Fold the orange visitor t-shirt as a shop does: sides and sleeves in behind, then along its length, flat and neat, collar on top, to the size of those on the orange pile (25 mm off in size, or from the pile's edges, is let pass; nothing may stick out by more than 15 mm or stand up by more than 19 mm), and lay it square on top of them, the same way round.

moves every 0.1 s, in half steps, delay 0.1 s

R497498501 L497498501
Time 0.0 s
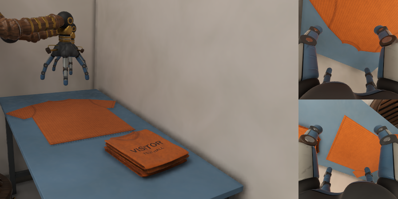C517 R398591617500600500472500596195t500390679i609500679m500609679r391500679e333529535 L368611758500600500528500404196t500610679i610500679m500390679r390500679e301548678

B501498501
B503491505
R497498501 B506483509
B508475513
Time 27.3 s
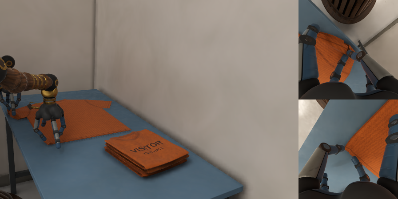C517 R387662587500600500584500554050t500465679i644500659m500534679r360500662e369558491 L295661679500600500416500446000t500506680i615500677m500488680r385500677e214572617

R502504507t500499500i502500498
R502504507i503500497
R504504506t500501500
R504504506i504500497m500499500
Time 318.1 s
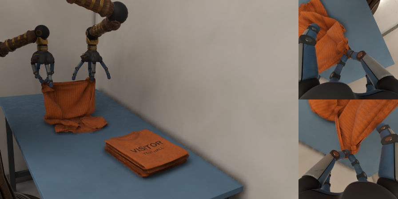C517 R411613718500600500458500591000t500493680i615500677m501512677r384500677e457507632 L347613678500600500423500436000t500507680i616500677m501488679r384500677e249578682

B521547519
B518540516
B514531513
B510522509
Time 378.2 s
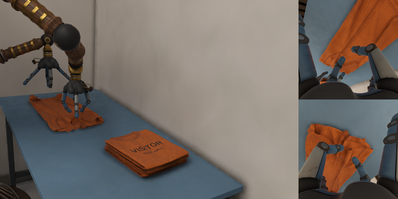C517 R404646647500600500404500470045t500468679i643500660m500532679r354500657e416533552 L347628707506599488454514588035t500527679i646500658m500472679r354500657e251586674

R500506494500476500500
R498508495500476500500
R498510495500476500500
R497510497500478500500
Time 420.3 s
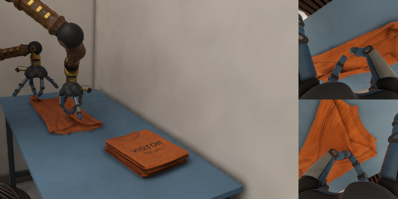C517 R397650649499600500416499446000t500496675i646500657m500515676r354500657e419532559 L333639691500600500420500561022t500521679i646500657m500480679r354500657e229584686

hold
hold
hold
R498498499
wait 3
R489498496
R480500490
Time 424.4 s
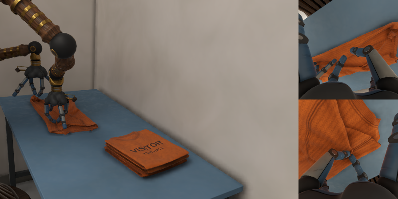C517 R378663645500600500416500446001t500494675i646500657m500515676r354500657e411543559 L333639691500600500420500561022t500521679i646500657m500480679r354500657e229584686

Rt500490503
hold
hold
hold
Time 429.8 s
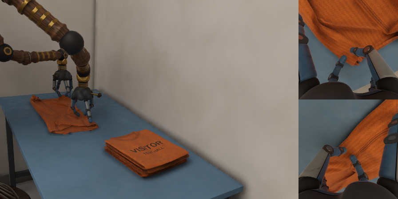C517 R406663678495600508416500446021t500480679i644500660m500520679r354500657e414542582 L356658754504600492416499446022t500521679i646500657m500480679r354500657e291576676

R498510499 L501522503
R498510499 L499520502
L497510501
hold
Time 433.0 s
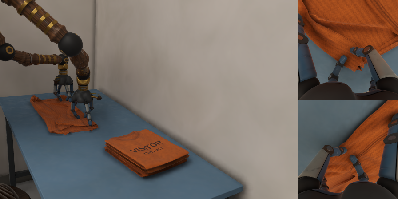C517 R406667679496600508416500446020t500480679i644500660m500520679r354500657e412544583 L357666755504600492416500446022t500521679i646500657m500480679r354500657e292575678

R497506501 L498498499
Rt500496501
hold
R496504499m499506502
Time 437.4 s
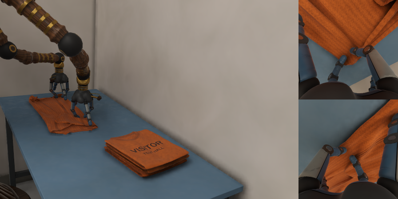C517 R406667679495600508416500446022t500479678i644500660m498521679r354500657e412545583 L343667774501600498416500446020t500521679i646500657m501481678r354500657e292574687

Rm504506503 L485500518
Rt500498501 L484500520m494496502
Rm505505503 L483500521502498501500
R499506497 L483502521t500501501m492496502
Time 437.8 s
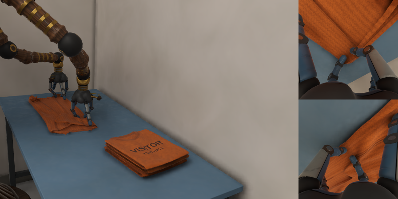C517 R406667679495600508416500446022t500480679i644500660m498522679r354500657e412545583 L341667777501600499415500447021t500520678i646500657m503480678r354500657e292574688

Rm506505502 L484502520502500501500
L487500518
Rm506505502 L492500510t500502501
Lt500501500m499499500
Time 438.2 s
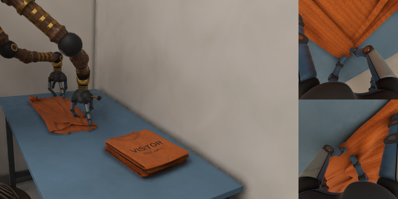C517 R406667679495600508416500446022t500480679i644500660m499521679r354500657e412545583 L338667782501600500416500446023t500521679i646500657m497478679r354500657e292573691

Lm504501500
Rt500497502m504504503 Lt500499499m505502499
hold
hold
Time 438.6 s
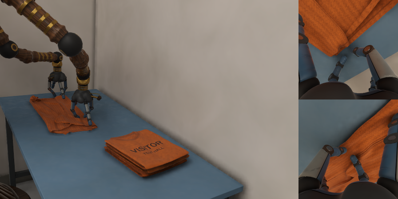C517 R406667679495600508416500446022t500480679i644500660m501521679r354500657e412545583 L338667782500600500416500446023t500521679i646500657m499478679r354500657e292573691

hold
R500506496t500497501m503505502
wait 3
Rm502505502
R499500497 L499494497
R499486497498500499500 L497482497
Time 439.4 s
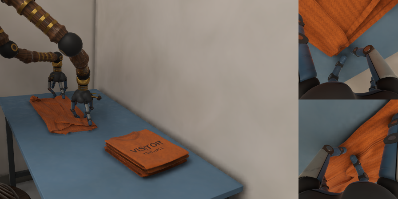C517 R406667679495600508416500446023t500479679i644500660m501521679r354500657e412544583 L338666782500600500416500446023t500521678i646500657m500479679r354500657e292573691

R499472497496500499500 L497472497
R497466497497500497500t500500499m500501501 L497468492
R495468496497500497500t500502499m498497499 L495470492
R495474496496500499500m498496498 L492472488499500502500
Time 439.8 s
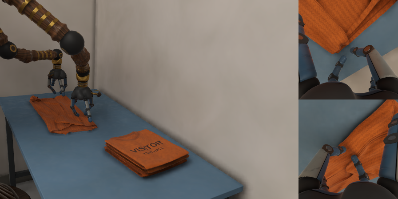C517 R406661678497600506416501446028t500477679i644500660m502525681r354500657e414542582 L338661781500600500416501446023t500521678i646500657m500479679r354500657e291574689

R491478495 L491476484
R484482492498500499500m499498499 L488478474
R474482484498498499500 L485478460498500499500
R464482476498498499500 L482478446496500499500
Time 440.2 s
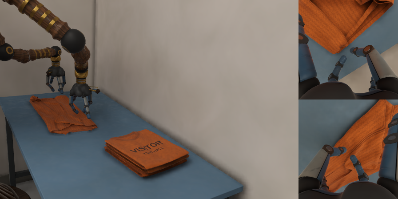C517 R403657677498600504416500446023t500479679i644500660m500521679r354500657e416540581 L336655776500600500416500446023t500521678i646500657m500479679r354500657e287576685

R459484474498500499500 L479480438496500499500
R453486471 L479482432496500499500
R449488470 L478486429494500498500
R452492469 L478490434494500498500
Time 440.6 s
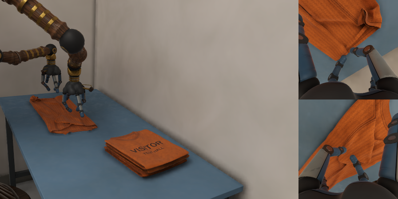C517 R394653671498600503416500446023t500479679i644500660m500521679r354500657e416540576 L332650762501600499416500446023t500521678i646500657m500479679r354500657e274582677

R456494470498500499500 L479494438494500498500
R459498474 L479496443494500498500
R462500477 L481500450
R464502476 L481504454496500499500
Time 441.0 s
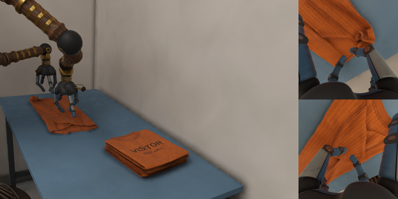C517 R384653663499600503416500446023t500479679i644500660m500521679r354500657e414541570 L327649748502600497416500446023t500521678i646500657m500479679r354500657e253586675

R466504476 L482506457
R466508476 L481508459496500499500
R466510476 L483510459e450498513
R466514476 L483514461496500499500
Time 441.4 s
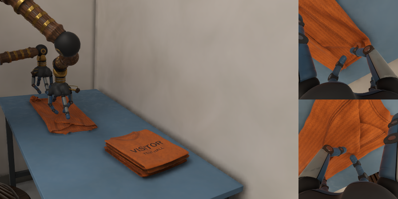C517 R377654659498600503416500446023t500479679i644500660m500521679r354500657e413543568 L324650739502600496416500446023t500521678i646500657m500479679r354500657e243586676

R470516478 L484516464
R470518478 L483518466
R473516481 L485516471
R483508487 L491510484
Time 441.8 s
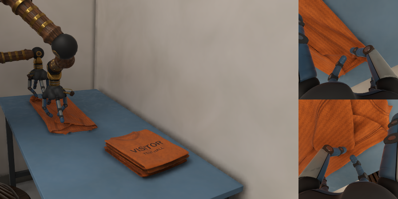C517 R371658654498600503416500446023t500479679i644500660m500521679r354500657e411545566 L321654732503600495416500446023t500521678i646500657m500479679r354500657e232585679

hold
R500500500
hold
hold
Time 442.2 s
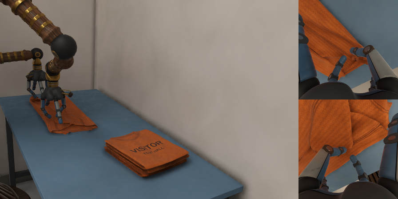C517 R370659653498600503416500446023t500479679i644500660m500521679r354500657e410545565 L321655730503600495416499446023t500521678i646500657m500479679r354500657e230585679

hold
R497498497 L498498499
L498496499
hold
hold
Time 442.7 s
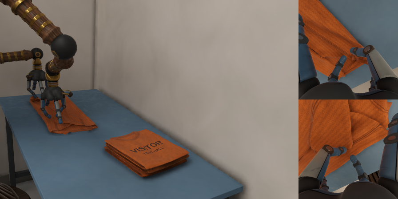C517 R370659653498600503416500446023t500479679i644500660m500521679r354500657e410545565 L321655730503600494416499446023t500521678i646500657m500479679r354500657e230585679

R497506501 L497510497
R497514501 L495520496
R497516501 L495522496501500498500
R497514501 L496522494
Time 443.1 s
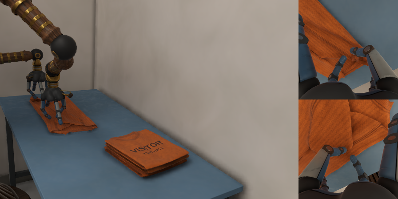C517 R370660653498600503416500446023t500479679i644500660m500521679r354500657e410546565 L320657730503600494416499446023t500521678i646500657m500479679r354500657e229585679

R497514501 L496522494
R497514501 L495522496
R499514502 L495522496
R500512500e492510499 L495520496502500501500
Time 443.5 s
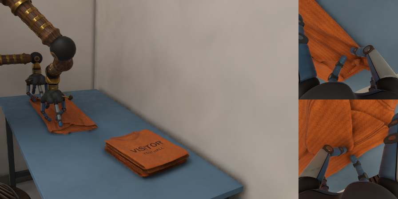C517 R370664654498600502416500446023t500479679i644500660m500521679r354500657e409548567 L320662729503600495416500446023t500521678i646500657m500479679r354500657e228585679

R498508499 L495512496
hold
hold
hold
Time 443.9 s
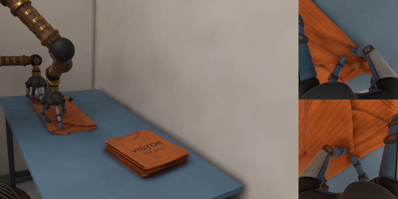C517 R370666654498600503416500446022t500479679i644500660m500521679r354500657e408549566 L319665729503600495416500446023t500521678i646500657m500479679r354500657e227585679

hold
R498500499
R498502499
R498506499
R498506499
R498508499
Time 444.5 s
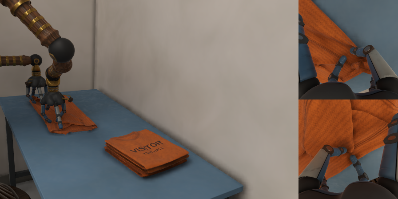C517 R370667654498600503416500446022t500480678i644500660m500521679r354500657e407549567 L319665729503600495416500446023t500521678i646500657m500479679r354500657e227585679

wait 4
Rt500498502
R496508499
Rt500497502
Rm499500500
hold
Rt500496502
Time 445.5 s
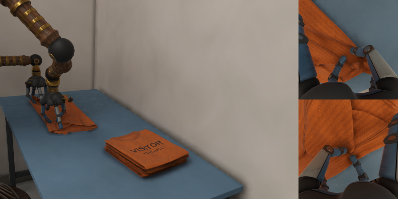C517 R370667654499600503416501446020t500481678i644500660m500520679r354500657e407549567 L319665729503600495416500446023t500521678i646500657m500479679r354500657e228585679

L497500501
L496502505
R499506497t500496502m499501501 L493502508
L491502512
Rt500495503 L491502514
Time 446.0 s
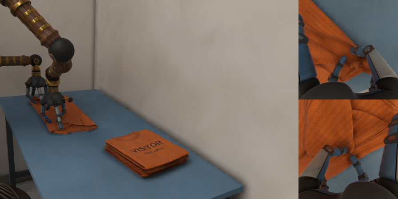C517 R370667654499600503416501446021t500480678i644500660m500521679r354500657e407549567 L318666730503600495416500446023t500521678i646500657m500479679r354500657e228585679

L491500514
L489498513
Rt500495502 L488500515
L488502515
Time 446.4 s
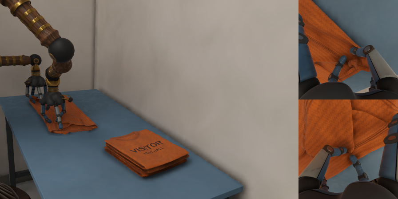C517 R370667654499600503416501446021t500480679i644500660m500521679r354500657e407549567 L317666733503600495416500446023t500521678i646500657m500479679r354500657e228585679

Rm500501500 L488502515502500501500
L487500517
Rt500495503 L487500517502500501500
L489500517
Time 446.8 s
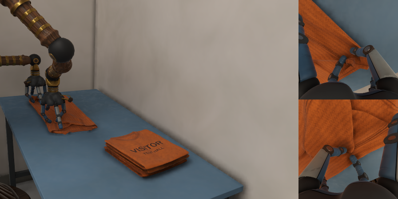C517 R370667654499600503416501446021t500480679i644500660m500520679r354500657e407549567 L314666737503600496416500446022t500521678i646500657m500479679r354500657e228585679

Rt500494503 L488500519504500501500
Rm500501501 L487500518
L487500518m499501500
L488500519502500501500t500500501
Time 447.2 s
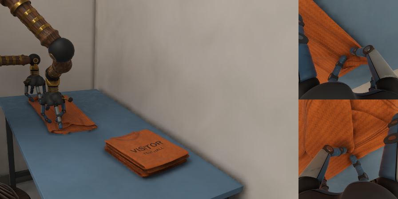C517 R370667654499600503416501446021t500480679i644500660m500521679r354500657e407549567 L311667742502600498416500446022t500521678i646500657m501479679r354500657e229585679

L488500519
L487500518
L487500518502500501500
Rm500502501 L487500518m499499501
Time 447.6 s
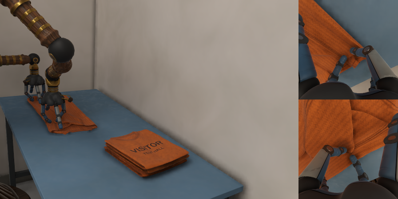C517 R370667654499600503416501446021t500480679i644500660m500520679r354500657e407549567 L309667746502600498416500446021t500520679i646500657m500480679r354500657e229585679

L487500518t500501500
Rt500494502 L487500518
L486500520502500501500
L486500520m499499500
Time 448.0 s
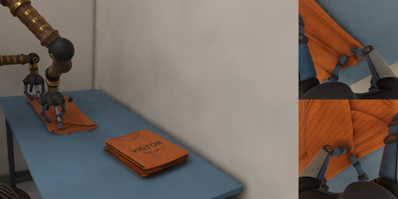C517 R370667654499600503416501446022t500479679i644500660m500521679r354500657e407549567 L307667750501600499416500446021t500520679i646500657m500480679r354500657e231585679

Rt500494503 L486500520
L488500521502500501500
L488500521t500502500
L485500522
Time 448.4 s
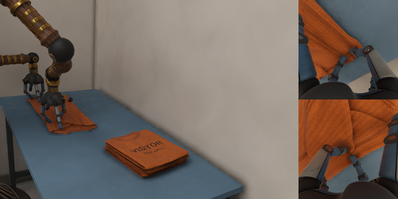C517 R369667654499600503416500446022t500479679i644500660m500521679r354500657e407549567 L305667754501600499416500446022t500520679i646500657m500479679r354500657e233586678

L486500520
Rm500502500 L486500520502500501500
L488500519t500500501
L489500517
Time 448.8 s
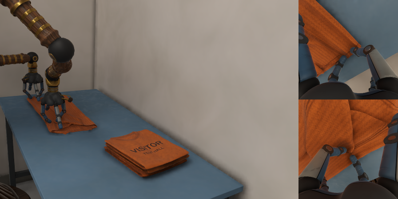C517 R369667654499600503416500446022t500479679i644500660m500521679r354500657e407549567 L301667759501600499416500446023t500522678i646500657m500479679r354500657e236586678

L495500509
Rt500499501i502500498m500499499 Lt500499500
Rt500504498i500500499m500493497r502500502 Lm501500500
Rt500507496i496500503m500488494r507500506
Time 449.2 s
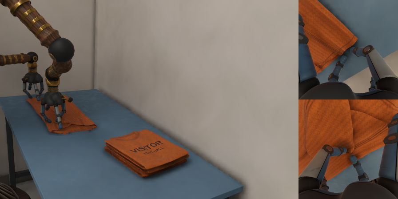C517 R370667654499600503416501446021t500480678i643500660m500521678r354500657e407549567 L301667761501600500416500446023t500521679i646500657m499479679r354500657e238586678

Rt500508496i493500505m500487494r508500507
Rt500505498i494500505m500492496r508500507
R498504499t500502500i496500503m500497499r508500506
R498504499t500499501i498500501m500502501r508500506
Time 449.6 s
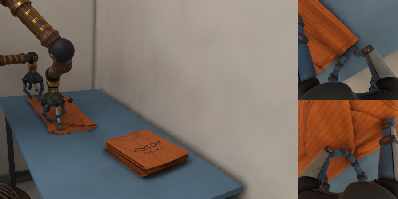C517 R370668654498600503416500446001t500488674i632500669m500509673r364500666e407550567 L301667761501600500416500446022t500521679i646500657m500479679r354500657e238586678

Rt500497502m500504502r507500505
R499506497t500496503m500505503r504500502
Rt500495503i499500500m500505503r498500499
Ri501500499m500505503
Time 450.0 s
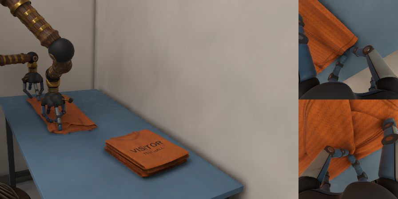C517 R370668654499600503416500446005t500488674i630500670m500512675r371500671e407550567 L301667761501600500416500446022t500521679i646500657m500479679r354500657e238586678

Rt500494504m500505503r498500498
Ri505500497r496500497
Ri506500495 L498496499t500499500m500501500
Ri507500495r495500496 L498486499t500495498i498500501m500506497r501500502
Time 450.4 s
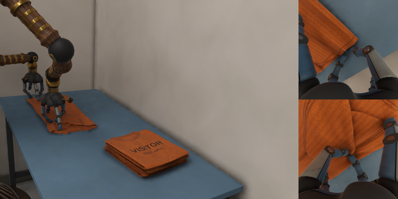C517 R370668654499600503416500446007t500487675i633500668m500514676r365500666e407550567 L301666761501600500416500446022t500521679i646500657m500479679r354500657e238586678

Ri506500495m500504502r496500496 L499478497t500498500i501500500m500502500r499500500
R498506499i505500496r496500496 L500478496t500496498i499500501m500506497r502500502
Ri504500497r496500497 L498484493499500502500t500501500i501500499m500499501r501500500
R499506497r497500498 L502490490r499500499
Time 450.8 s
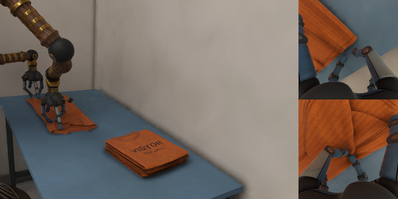C517 R370668654499600503416500446008t500487675i639500663m500515676r361500663e407550567 L301663760500600500416500446013t500517678i645500658m500484677r356500659e237586678

Ri502500499r498500499 L506492483t500502501m500497502r497500497
Rt500494503i501500499r499500499 L513494471r497500497
Rr499500499 L517496461r496500496
Ri501500499 L515498465500500500500
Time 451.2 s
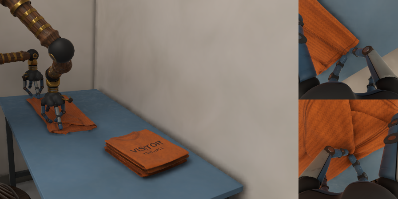C517 R370668654499600503416500446009t500487675i641500662m500515676r358500661e407550567 L303661756500600500416500446018t500519679i646500657m500482679r358500662e234586678

L510502474r495500496
L507508481r495500496
L505514487
L504522491r499500499
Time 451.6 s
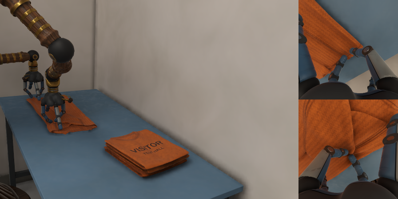C517 R370668654499600503416500446009t500487675i641500662m500515676r357500660e407550567 L305662750499600500416500446018t500519679i646500657m500481679r355500658e231585678

Ri503500497 L502524494r499500499
L499514497
hold
hold
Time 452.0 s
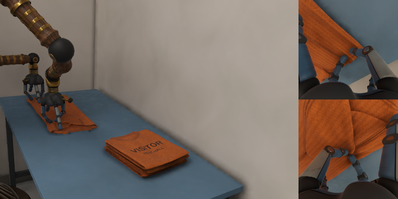C517 R370668654499600503416500446009t500487675i640500663m500515676r357500660e407550567 L306666749500600500416500446018t500519679i646500657m500481679r355500659e231585678

hold
hold
hold
L498502499
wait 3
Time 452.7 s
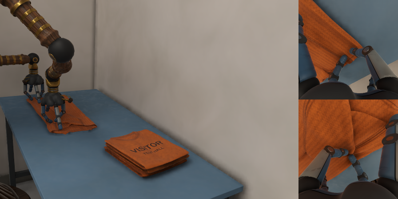C517 R370668654499600503416500446009t500487675i640500663m500515676r357500660e407550567 L306667749500600500416500446018t500519679i646500657m500481679r355500659e231585678

L500502500
hold
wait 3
Lt500483494m500514493
Lt500482492m500515491
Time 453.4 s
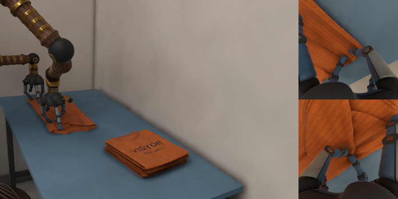C517 R370668654499600503416500446009t500487675i640500663m500515676r357500660e407550567 L306667750500600500416500446017t500519679i646500657m500482679r355500659e231586678

Lt500481491m500515492
Lt500485492m500513492
hold
hold
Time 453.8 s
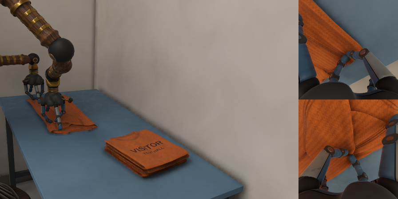C517 R370668654499600503416500446009t500487675i640500663m500515676r357500660e407550567 L306667750500600500416500446000t500507676i646500657m500488676r355500659e231586678

Lm500514492
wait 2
L498492499
L500484500
L502482501
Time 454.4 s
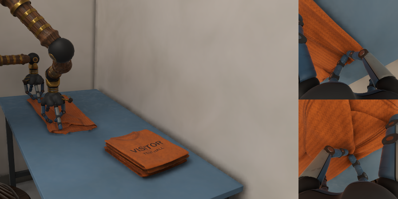C517 R370668654499600503416500446009t500487675i640500663m500515676r357500660e407550567 L306665750500600500416500446000t500506676i646500657m500487676r355500659e231586678

L502482501
L500482500
L500482500
L500490500
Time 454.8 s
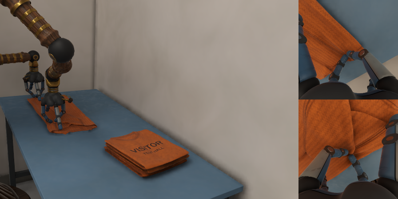C517 R370668654499600503416500446009t500487675i640500663m500515676r357500660e407550567 L307662750500600500416500446000t500506676i646500657m500487676r355500659e231586678

hold
hold
hold
L506498502
L512498507
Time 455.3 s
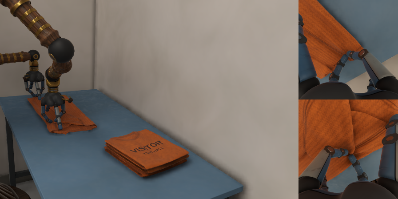C517 R370668654499600503416500446009t500487675i640500663m500515676r357500660e407550567 L307661750500600500416500446000t500506676i646500657m500487676r355500659e232586678

L514498509
L512498509
L514498509501500498500
L512500509
